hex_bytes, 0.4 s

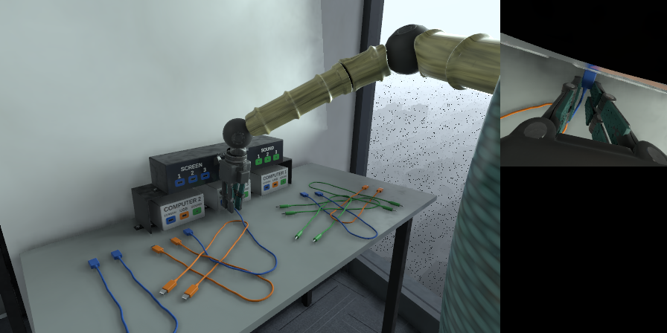R -65 394 870, -12 98 13, 76 1 65, 18. Camera 430, -1 30 95, 100 2 0

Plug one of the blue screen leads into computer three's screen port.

7BF812749800800802B0D
